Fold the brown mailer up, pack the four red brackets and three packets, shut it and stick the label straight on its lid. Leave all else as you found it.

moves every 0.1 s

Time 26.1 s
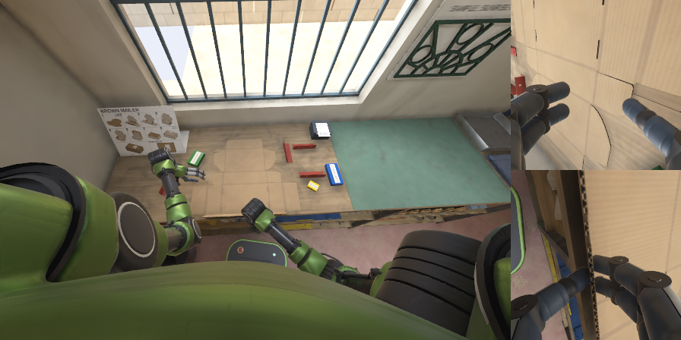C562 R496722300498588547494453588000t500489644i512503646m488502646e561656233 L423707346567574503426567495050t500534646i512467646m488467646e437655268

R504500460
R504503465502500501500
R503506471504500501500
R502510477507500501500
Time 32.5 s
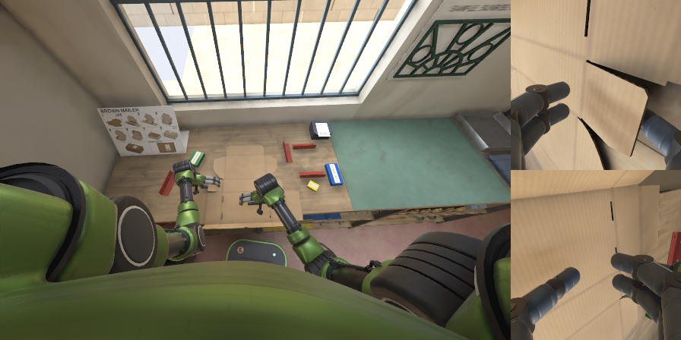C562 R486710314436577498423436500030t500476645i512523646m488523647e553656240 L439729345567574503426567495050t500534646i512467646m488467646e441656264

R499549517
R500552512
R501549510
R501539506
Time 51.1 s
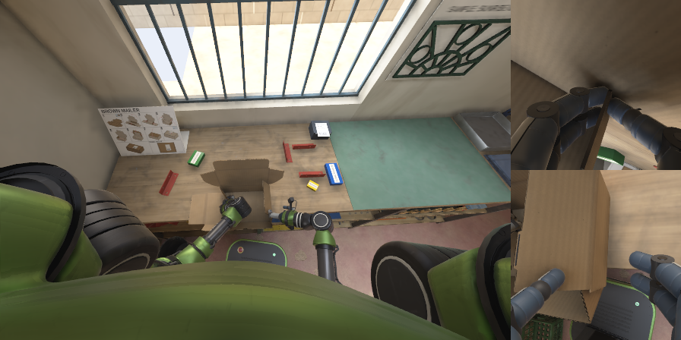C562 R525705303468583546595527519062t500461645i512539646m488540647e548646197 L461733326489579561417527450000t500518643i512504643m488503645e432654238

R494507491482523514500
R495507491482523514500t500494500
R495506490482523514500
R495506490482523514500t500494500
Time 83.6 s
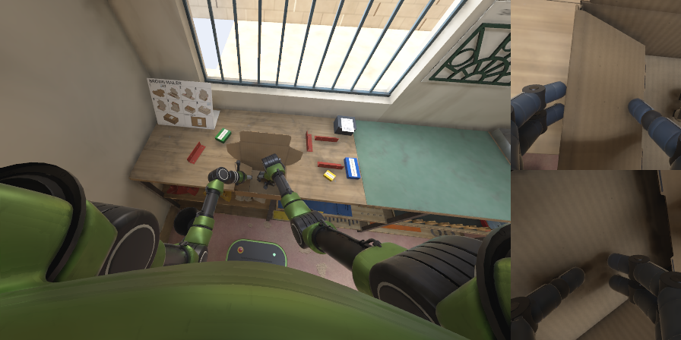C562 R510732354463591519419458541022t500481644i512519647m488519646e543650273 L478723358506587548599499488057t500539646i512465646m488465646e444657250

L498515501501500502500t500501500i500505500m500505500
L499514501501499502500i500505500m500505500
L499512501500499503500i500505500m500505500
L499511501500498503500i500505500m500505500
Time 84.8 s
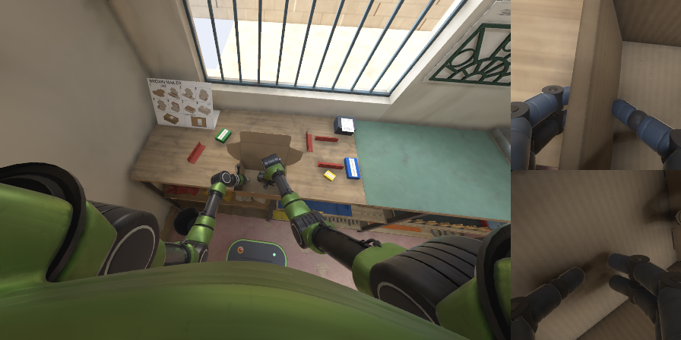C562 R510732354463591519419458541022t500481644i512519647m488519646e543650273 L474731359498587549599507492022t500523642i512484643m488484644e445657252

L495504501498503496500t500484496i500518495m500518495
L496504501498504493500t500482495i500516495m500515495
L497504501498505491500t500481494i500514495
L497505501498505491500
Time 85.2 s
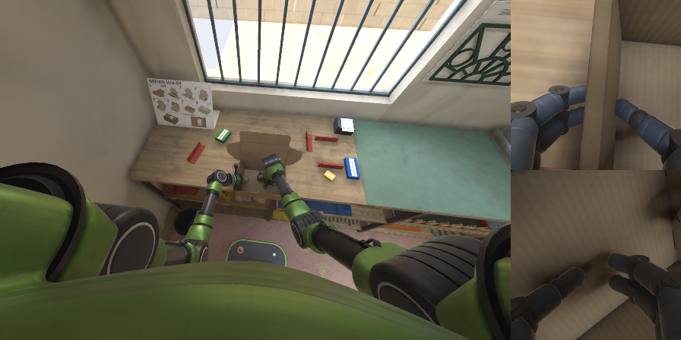C562 R510732355463591519419458541022t500481644i512519647m488519646e543650274 L473731359504588548599501489020t500525643i512487644m488488644e445657253

Rt500470504 L498504501498505491500t500479493i500515495m500514495
L499504501499504493500
hold
Lt500482493i500514496m500514496
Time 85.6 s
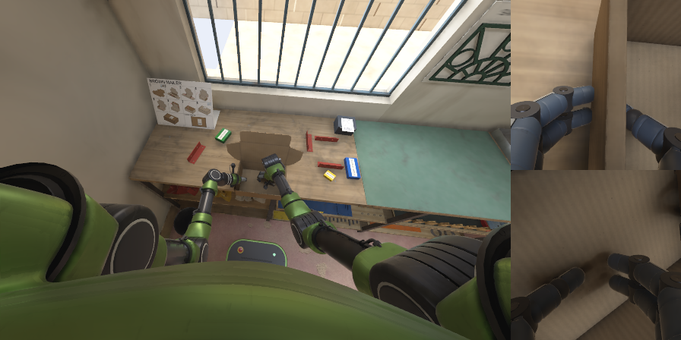C562 R510732354463591519419459541022t500481644i512519647m488519646e543650273 L472732359515587547598492483005t500515641i512493642m488492642e445657255

L503502499499501499500t500487495i500514496m500514496
Li500515495
Lm500514495
Lt500488495i500511496m500511496
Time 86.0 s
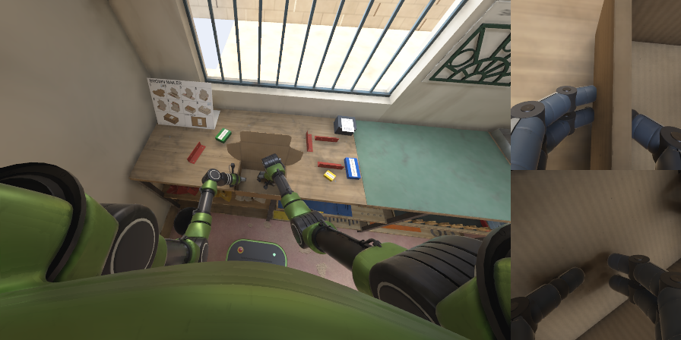C562 R510732354463591519419459541022t500481644i512519647m488519646e544650273 L472732359516587547598491483004t500515642i512494644m488494644e445657255

L504503499503499500500t500492497i500508497m500508497
L504503499507498502500t500494498i500506498m500506498
Rt500471505 L504503498510497503500t500496499m500505499
L505502498511497503500t500497499i500506498
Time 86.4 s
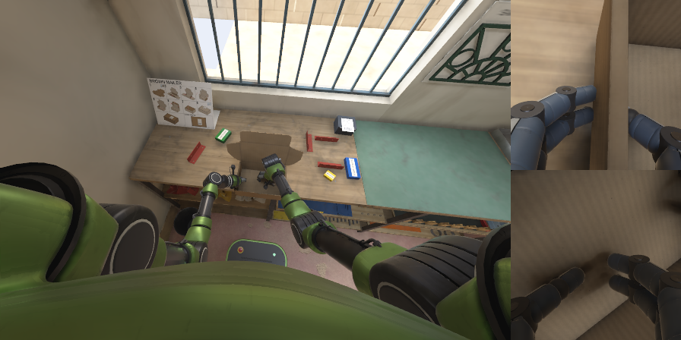C562 R510732354463591519419459541022t500481644i512519647m488519646e544650273 L472732359513584553599494485005t500515642i512493644m488493644e445657252

L504502499511497503500t500498500i500506498
L504502499510498503500t500499500i500506498m500505498
L504502499507499502500
Lt500499500
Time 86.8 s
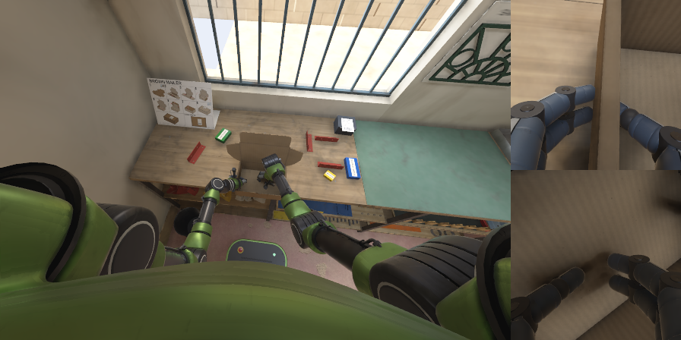C562 R510732354463591519419459541022t500481644i512519647m488519646e543650273 L473732358508577563599499487006t500515643i512492645m488492645e445656247

Lt500501500i500506497m500505498
hold
hold
Lm500504499
R503511497 L503501500t500496498i500508496m500507497
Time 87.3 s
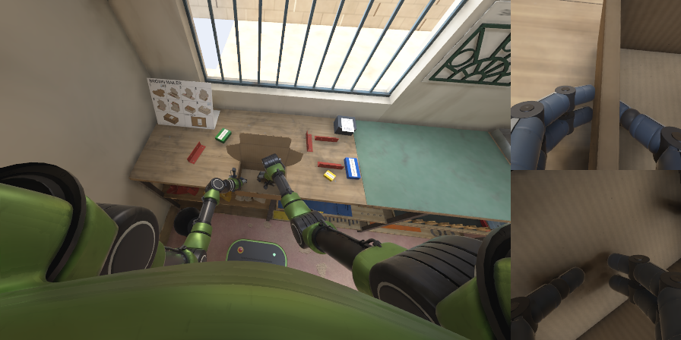C562 R510732354463591519419459541022t500481644i512519647m488519646e544650273 L473732358509578563599499487008t500517643i512492645m488492645e445656246

R502493497 L502501501t500488495i500514493m500513494
R503473497 L501501501500500500500t500485493i500517491m500516492
R503455497t500475503 Lt500484494i500517492m500516493
R503443497502500501500t500493500 L501500502
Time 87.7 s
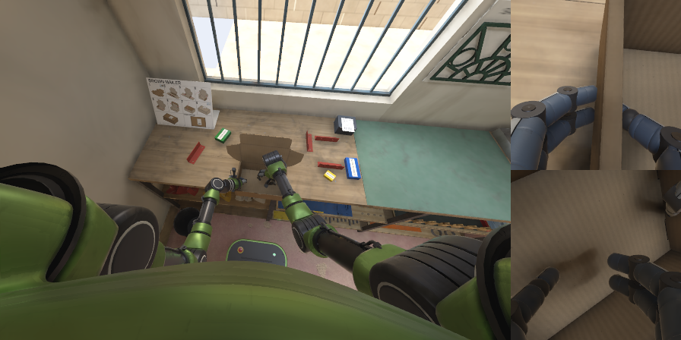C562 R510722353463591518419458541049t500454649i512519647m488519646e544651269 L472731357508578562599499487004t500515642i512494644m488494644e444656245

R508442492506501502500t500518498 L502500511501499499500
R515448485511503504500t500523497 L503501522t500484493
R525461478517505506500t500520497 L504501531t500485494i500515493m500513494
R532474473522506507500 L504501533501499500500t500482492i500516492m500515493
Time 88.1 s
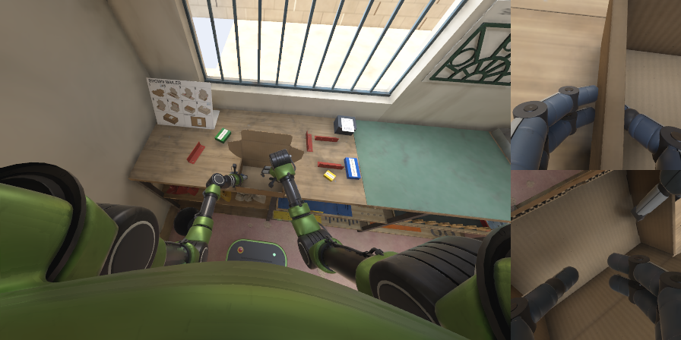C562 R516706349460586532422449538026t500476647i512519647m488519646e549654258 L473732365509578562599499488004t500516643i512495644m488494644e445656251

R537482470526507508500 L503501523
R535485471525507508500 L502501512
R524489478518505506500t500501499
hold
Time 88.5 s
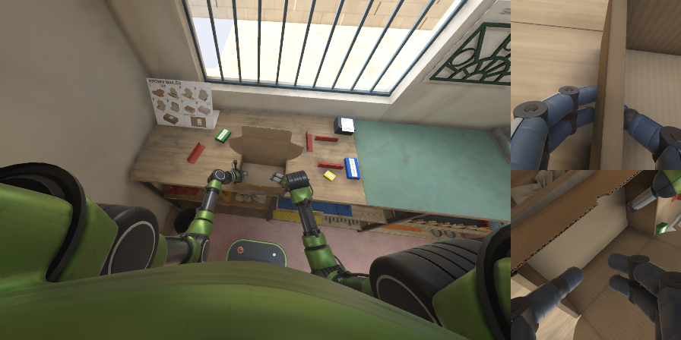C562 R525701341456572554429436529024t500479646i512519647m488519646e555656232 L473732369508578562599499488004t500515643i512495644m488494644e445656257

hold
hold
hold
L500500500500500500500
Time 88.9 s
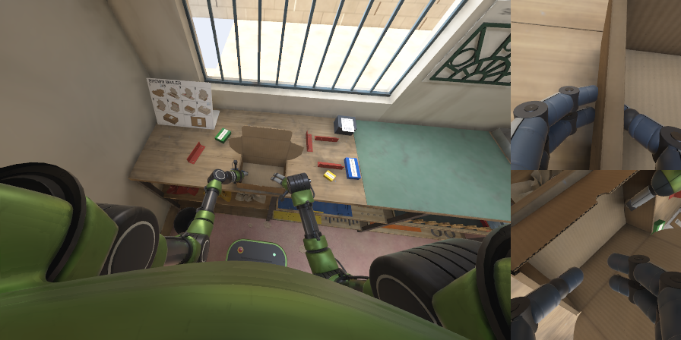C562 R526701341456570556430434527023t500479645i512519647m488519646e556656230 L474732369508578562599499488004t500515643i512495644m488495644e445656257

hold
hold
L500500499
hold
L500499499500500500500
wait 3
Lt500489496i500511495m500510496
Lt500497499i500503499m500502499
Lt500501500i500499500m500499500
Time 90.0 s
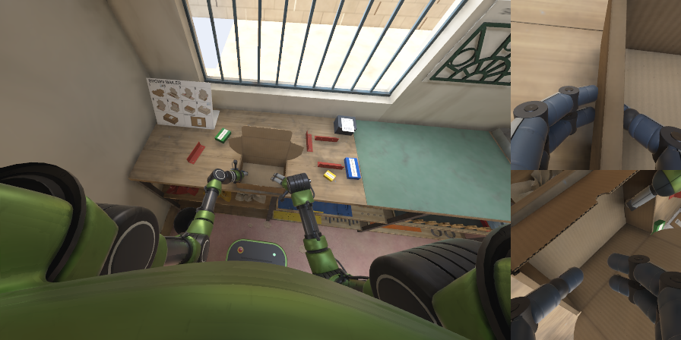C562 R526701340456570556430434527023t500479645i512519647m488519646e556656229 L473731369508579561599499488006t500517643i512494645m488493645e445656257

Lt500502500i500498500m500498500
Lt500503500i500497500m500497500
Lt500504500i500496500m500496500
hold
Li500495500m500494500
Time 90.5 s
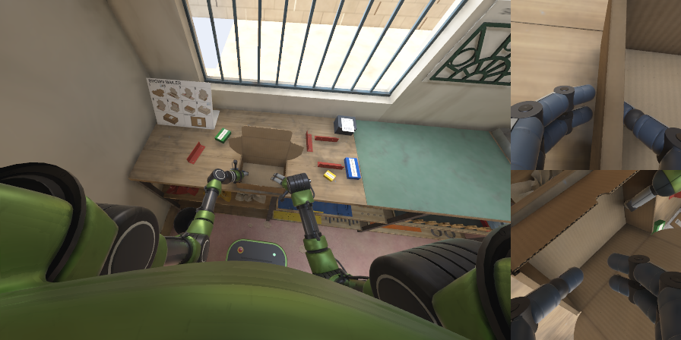C562 R526701340456570556430434527023t500479645i512519647m488519646e556656229 L473731369508578561599499488014t500521643i512490645m488490645e445656257

Lt500501501i500491501m500491501
Lt500500502i500491501m500491501
Li500493501m500494501
Li500496501
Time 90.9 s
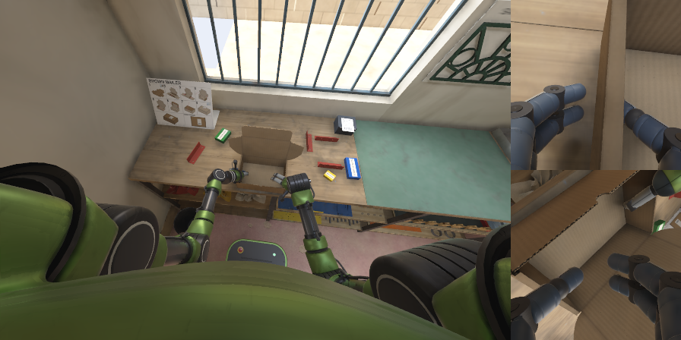C562 R526701340456570556430434527023t500479645i512519647m488519646e556656229 L473731369508578561599499488023t500522644i512482646m488482646e445656257

L500497499m500498501
L500489498501499500500
L500479497t500501500i500499500
L500468494
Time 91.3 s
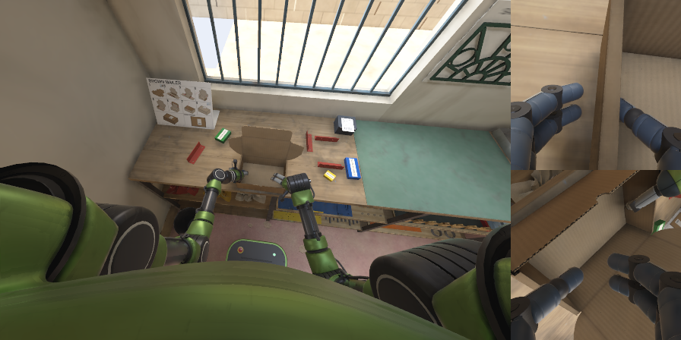C562 R526701340456570556430434527023t500479645i512519647m488519646e556656229 L473728369508578562599499489025t500522645i512480647m488479647e445656255

L500460493
L500455492
L500458493
L499472495
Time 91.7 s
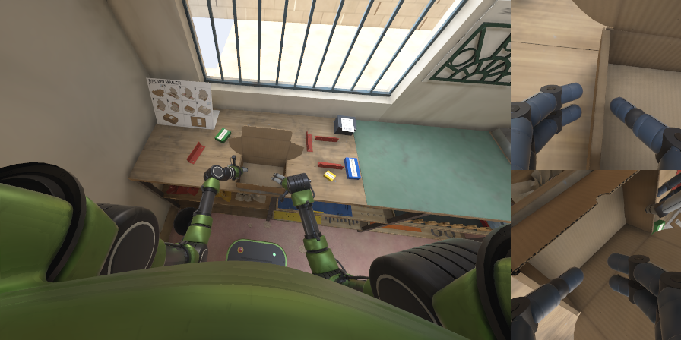C562 R526701340456570556430434527023t500479645i512519647m488519646e556656229 L473714367508578562599499489026t500522645i512479647m488479647e444656249

hold
hold
L500499499
hold
hold
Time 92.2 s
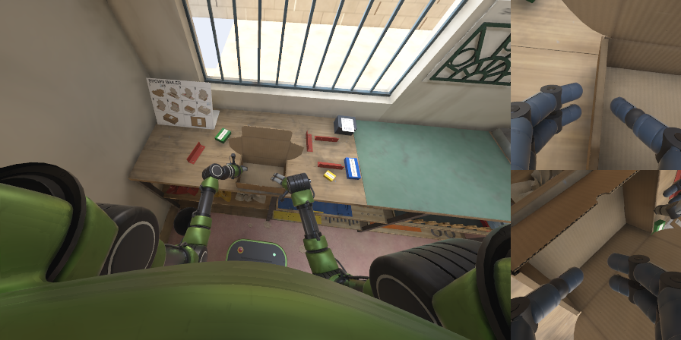C562 R526701340456570556430434527023t500479645i512519647m488519646e556656229 L473711366508578562599499489026t500522645i512479647m488479647e444656248

hold
L500499499
L500498498
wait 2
L500499498
hold
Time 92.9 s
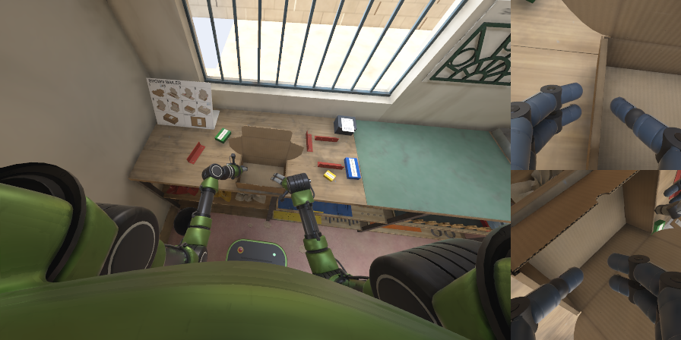C562 R526701340456570556430434527023t500479645i512519647m488519646e556656229 L473711366508578562599499489026t500522645i512479647m488479647e444656248

hold
hold
L500480499t500506500i500493500m500493500
L500464500
L500465500
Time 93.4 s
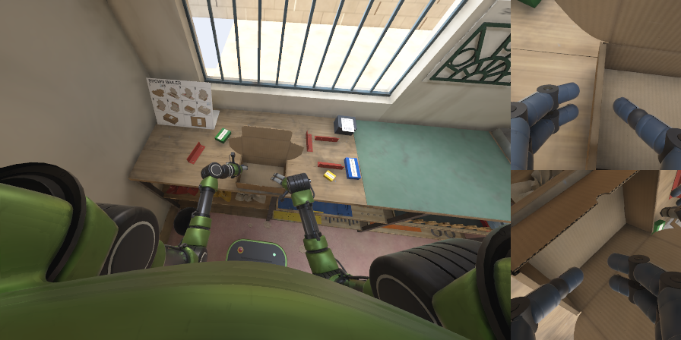C562 R526701340456570556430434527023t500479645i512519647m488519646e556656229 L473708366508578562599499489032t500525645i512476647m488476647e444656247

Li500498500
L500493499
hold
hold
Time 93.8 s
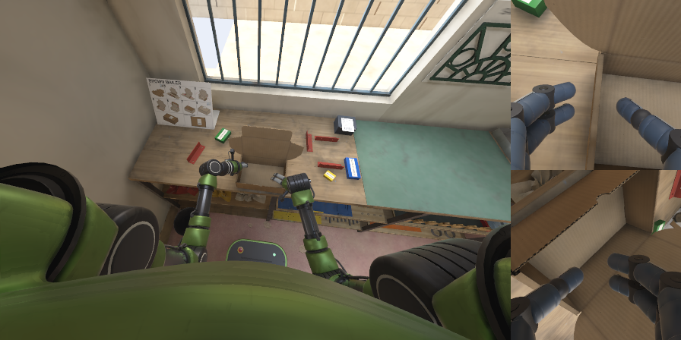C562 R526701340456570556430434527023t500479645i512519647m488519646e556656229 L473701366508578562599499489039t500528645i512473647m488472647e444656247

hold
B503497500
B511488500
B520477501
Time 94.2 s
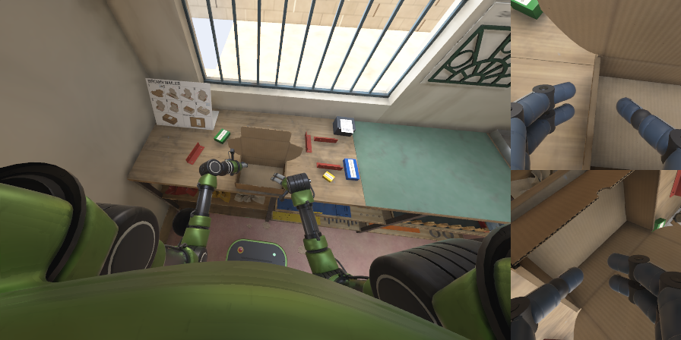C562 R528700341457570557429435527023t500479645i512519647m488519646e557656230 L474700367508578562599498489039t500528645i512473647m488472647e445656248

B525473501
B521477501
L502501501 B511488500
hold
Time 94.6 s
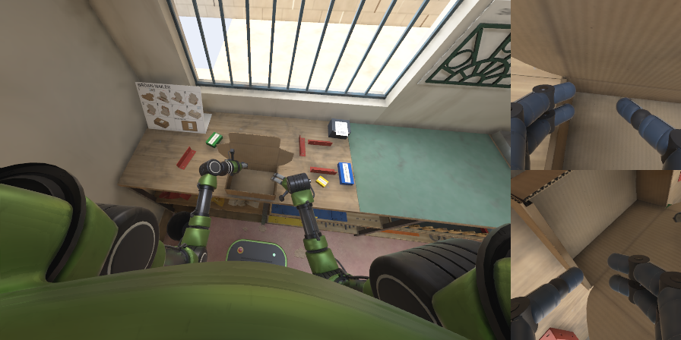C563 R524702339456570556430434528023t500479645i512519647m488519646e552656227 L471701365507578562599500489039t500528645i512473647m488472647e440656244

hold
hold
hold
hold
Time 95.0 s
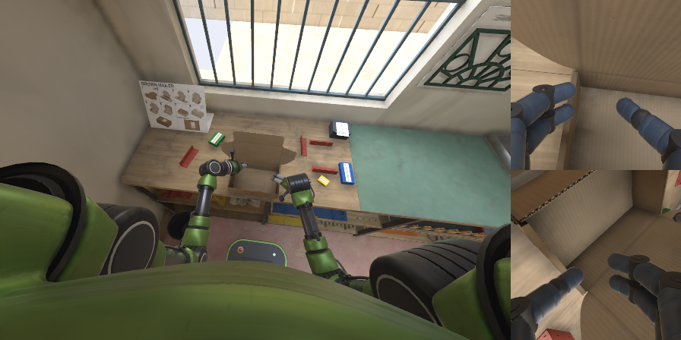C562 R527700341457570557430434527023t500479645i512519647m488519646e558656231 L474701367508578562599498489039t500528645i512473647m488472647e446656248

hold
hold
hold
R498498497
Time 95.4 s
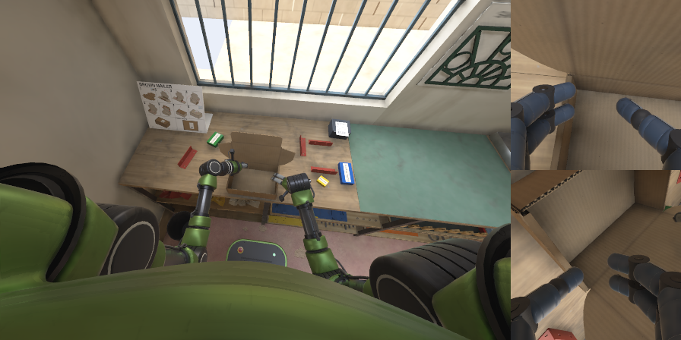C563 R526701340456570556430434527023t500479645i512519647m488519646e556656229 L473701365508578562599499489039t500528645i512473647m488472647e444656246

hold
hold
hold
R509502503498510504500 L491503501505505508500
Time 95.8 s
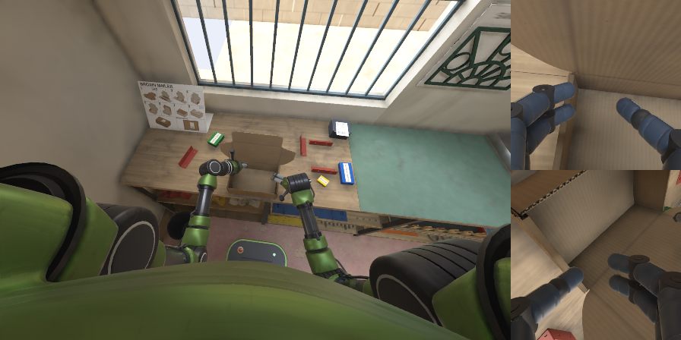C562 R526701341456570556430434528023t500479645i512519647m488519646e556656230 L473701366508578562599499488039t500528645i512473647m488472647e444656247

R516504505497520509500 L481505501511509515500
R522506506496528512500 L473507500515513521500
R523507506496530513500 L470507501516514523500
R524507507496530512500 L470507501516515524500
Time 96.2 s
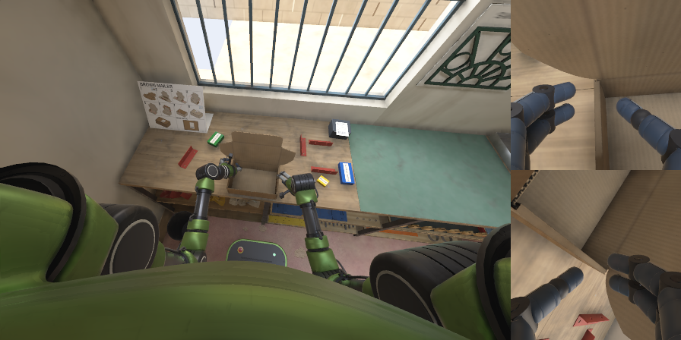C562 R534703343466568566452428550023t500479645i512519647m488519646e556656230 L464703367501567574594525476039t500528645i512473647m488472647e444656244

R524506508495530512500 L470507502515515524500
R524506509495530513500 L471507502514515524500
R525506508495531513500 L471507503513515524500
R525506508496531513500 L471507502512515525500
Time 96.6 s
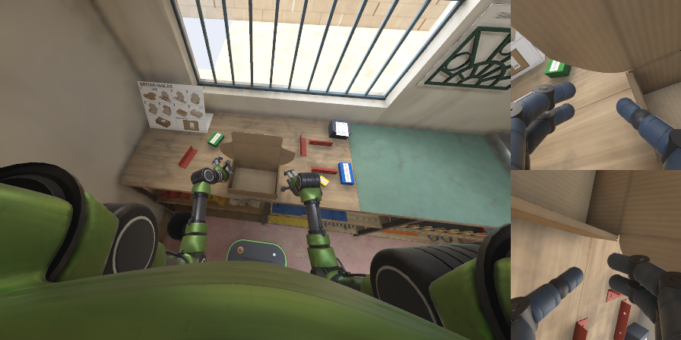C562 R542705347481568571484426566023t500479645i512519647m488519646e555656232 L454705368498554584577555467039t500528645i512473647m488472647e445656241

R524506508496530512500 L471507502511516525500
R524506508495530512500 L471507501510516525500
R524505508495530512500 L472507502509517525500
R525505508495530513500 L472508502508517525500
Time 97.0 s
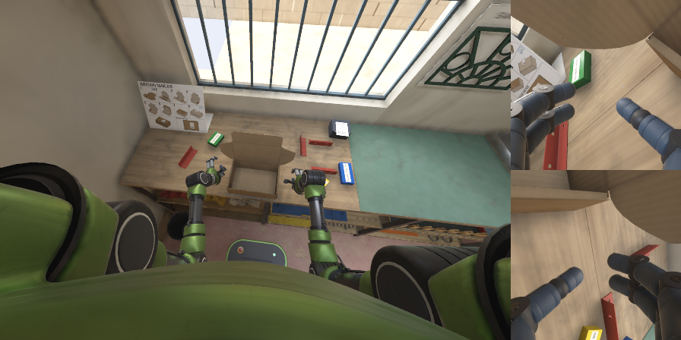C562 R551707350497570571520430569023t500479645i512519647m488519646e554656235 L444708369501543590550578462039t500528645i512473647m488472647e446656241

R525504509495530513500 L472508503507517525500
R525505508495530513500 L472508503506517525500
R525504508495531512500 L472507503505518526500
R525504508495531512500 L471506503504518526500
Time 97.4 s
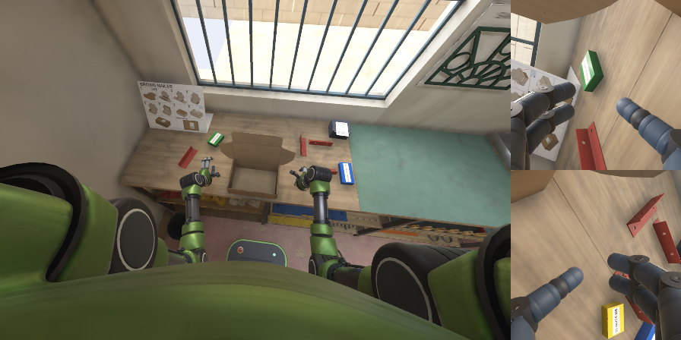C562 R560709353511575565554440559023t500479645i512519647m488519646e554656240 L434711371509538592515591461039t500528645i512473647m488472647e447656243

R525504508495530513500 L471505504503519525500
R525504508495530513500 L471505504501519525500
R525504508495530513500 L471505504500519525500
R525503508495530513500 L470503505500519525500
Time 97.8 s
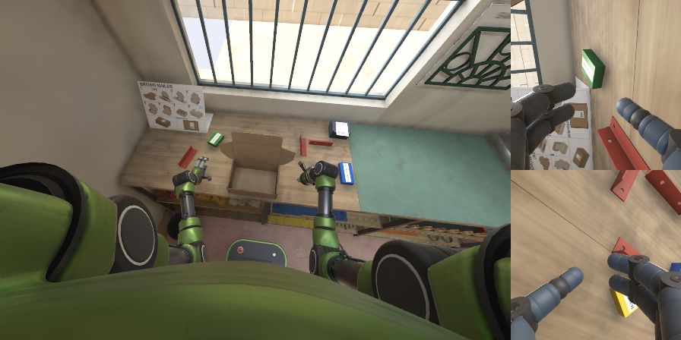C562 R568711355520580556577452541023t500479645i512519647m488519646e556656246 L426712372518539590484592463039t500528645i512473647m488472647e446656248

R525503508495530513500 L470503505499519525500
R525502508495530512500 L470502505498520524500
R526502508495530512500 L470502505497520524500
R526502507495530513500 L470501506496520524500
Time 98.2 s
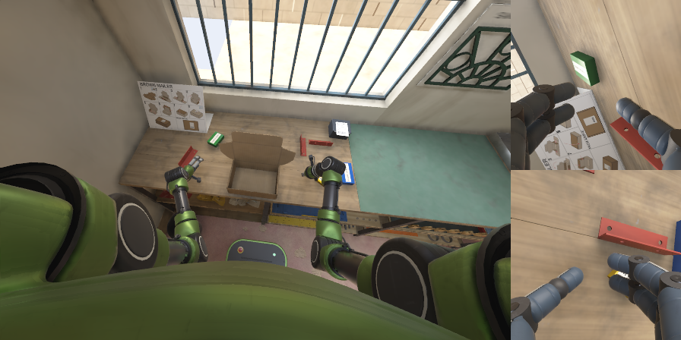C562 R578712358525588541594468509023t500479645i512519647m488519646e558655253 L414714374528548583447579471039t500528645i512473647m488472647e444656255

R526502507495530513500 L470501506495520524500
R526502507495530513500 L470500506494520523500
R526502507495530513500 L470500506494520523500
R526501507495530513500 L470499507493521523500
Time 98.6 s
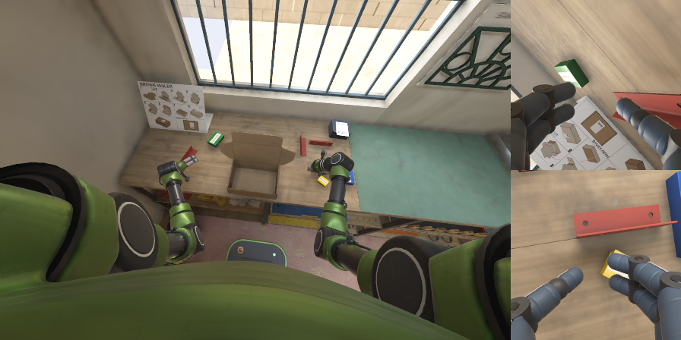C562 R587714361523594526596483476023t500479645i512519647m488519646e561654259 L404715376531562572421559483039t500528645i512473647m488472647e440656262

R526501506495530513500 L470499507493521523500
R525501506495529513500 L470498508492521522500
R526501506495529513500 L471499508491520522500
R526501506495530513500 L472499508491520522500
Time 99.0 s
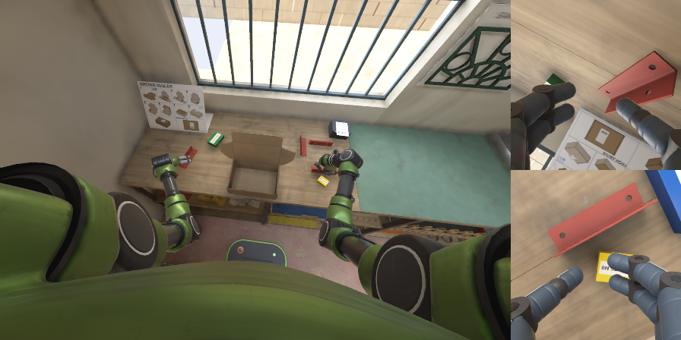C563 R595714363515598513583495444023t500479645i512519647m488519646e566651266 L394715379530576557407536501039t500528645i512473647m488472647e435654270

R526500505495530514500 L473499508491521522500
R525500505495530514500 L475499508490521521500
R525500505495529514500 L476499508490521521500
R525500504495529513500 L478499507489521521500
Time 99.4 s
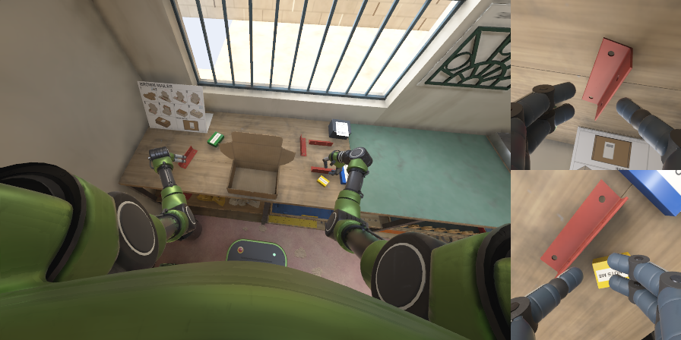C563 R603715364502600504562502422023t500479645i512519647m488519646e572648272 L386715381523587543403516519039t500528645i512473647m488472647e431652278

R525500504496530513500 L481499506490520519500
R524500504496530513500 L488499504493515514500
R523500503495530514500
R521499503495529514500
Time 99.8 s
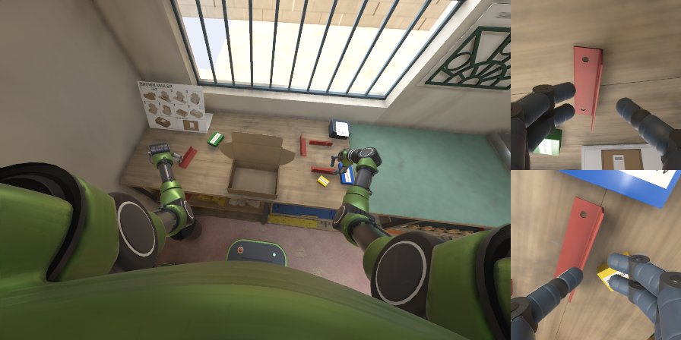C563 R612715366485599500526504403023t500479645i512519647m488519646e578645276 L380715383513594531407501537039t500528645i512473647m488472647e429650282

R521499503495529514500
R519499502495529514500 L500499499
R517499502496528514500
R511499501497519510500
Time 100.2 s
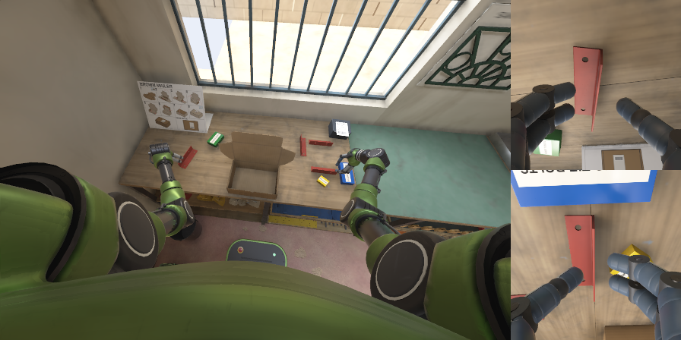C563 R617715367468595502492500400023t500479645i512519647m488519646e584641280 L380715383513594531407500537039t500528645i512473647m488472647e429650282

R506499500499510505500
hold
hold
hold
hold
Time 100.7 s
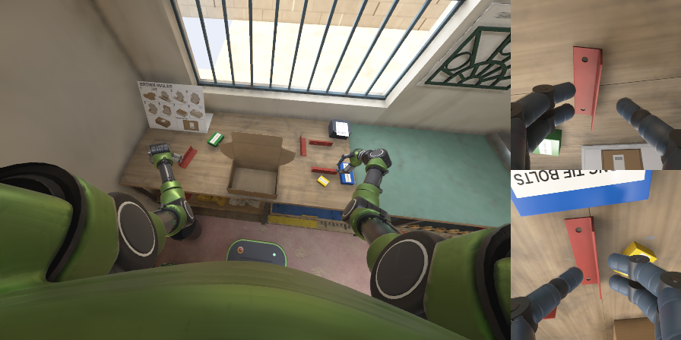C563 R618715367466594504487499401023t500479645i512519647m488519646e585641280 L380715383513594531407500537039t500528645i512473647m488472647e429650282

L500499499
R499499499
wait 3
R485509501 L505509514t500496500i500504500m500505500
R471520503 L510519528i500505500
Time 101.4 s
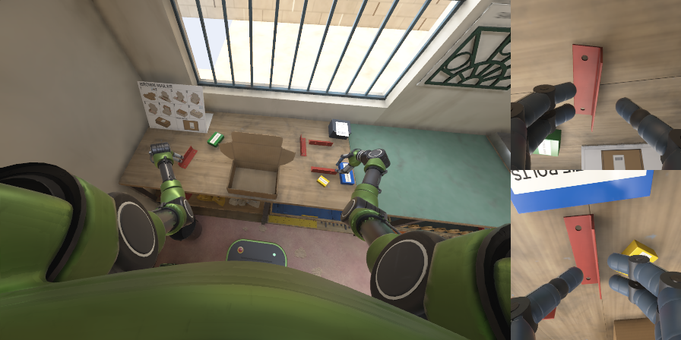C562 R616716368466594504487499401023t500479645i512519647m488519646e584641280 L381717385513594531407501537035t500527645i512474647m488474647e428649284

R464528504 L512526534500501500500t500496500i500505500m500505500
R469530503 L510528530t500496500i500505500m500505500
R477529502 L507528521t500496500i500505500m500505500
R484527500 L506526513t500496500i500505500m500505500
